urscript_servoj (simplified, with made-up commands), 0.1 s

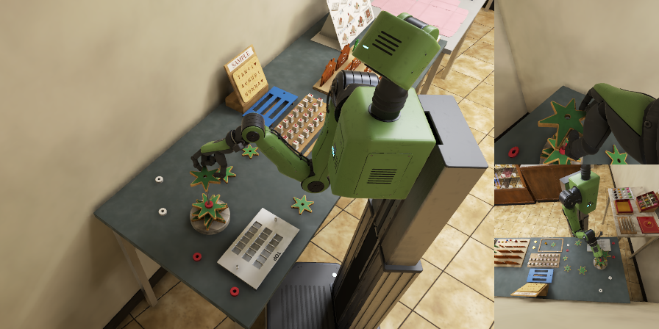R joints 5 -3 135 -96 32, 472 -122 220, 19 36 -91, 91 -42 3, 26, tips 16 19 107, 16 75 108, 6 45 62, -10 43 55. Torso joints 830. Base. Camera 336 644 1159, 1 -65 -76, -100 -2 1
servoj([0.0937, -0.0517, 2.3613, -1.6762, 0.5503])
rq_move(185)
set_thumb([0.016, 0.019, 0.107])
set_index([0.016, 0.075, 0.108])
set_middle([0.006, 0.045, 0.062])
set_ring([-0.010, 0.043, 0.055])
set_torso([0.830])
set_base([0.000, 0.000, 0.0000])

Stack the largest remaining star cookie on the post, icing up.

servoj([0.0633, -0.0502, 2.3378, -1.6223, 0.5501])
rq_move(225)
set_thumb([0.017, 0.034, 0.103])
set_index([0.018, 0.060, 0.102])
set_base([0.000, 0.000, -0.0005])
